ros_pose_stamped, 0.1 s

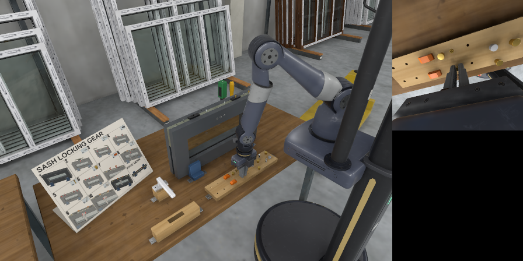R 249 307 779, 0 -1 -100, 0 -100 1, 8. Base. Camera -336 953 1629, 67 -47 -57, -60 -80 -6
pose: {position: {x: 0.2485, y: 0.3066, z: 0.7787}, orientation: {x: 1.000, y: -0.002, z: -0.001, w: 0.003}}
gripper: {position: 0.0077}
base: {forward: 0.0000, left: 0.0000, turn_left: 0.000}

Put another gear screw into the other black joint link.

pose: {position: {x: 0.2501, y: 0.3071, z: 0.8122}, orientation: {x: 1.000, y: -0.002, z: -0.001, w: 0.002}}
gripper: {position: 0.0000}
base: {forward: 0.0001, left: 0.0002, turn_left: 0.000}
